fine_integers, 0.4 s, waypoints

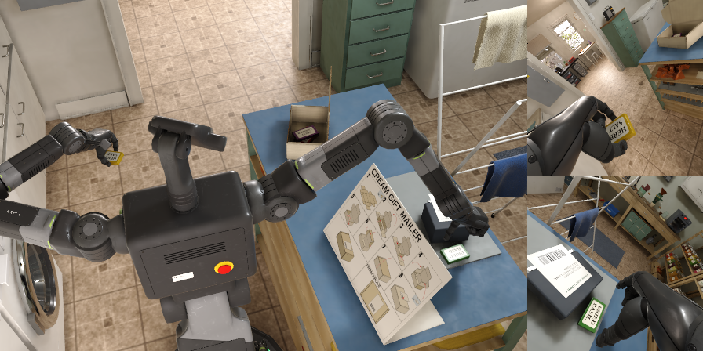R -51 -772 125, 0 4 -100, 6 -100 -4, 63, tips 15 -6 125, 15 100 126, 6 43 74, -10 40 66, -21 39 59. L 438 197 249, 6 -9 -99, -86 49 -9, 24, tips 16 -21 124, 16 -76 125, 6 -45 63, -10 -43 56, -22 -42 51. Base. Camera -839 -16 1412, 67 -14 -73, -25 -97 -4
-5061,-77240,12541,-30990,-926,-47,6303,1481,-632,12460,1520,9995,12557,619,4348,7402,-978,4004,6641,-2124,3921,5935,43829,19714,24883,-15683,27096,-1628,2366,1596,-2142,12430,1583,-7551,12532,622,-4464,6282,-997,-4303,5576,-2200,-4204,5071,0,0,0

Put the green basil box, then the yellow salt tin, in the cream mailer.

-5095,-77315,2336,-31203,-958,-25,6301,1492,-643,12458,1522,10018,12574,617,4347,7392,-984,4005,6591,-2067,3949,5967,43821,19630,24916,-15683,27090,-1624,831,1777,-4257,11921,1792,-5367,12015,622,-4414,6347,-1028,-4242,5601,-2163,-4205,5062,4,-5,2
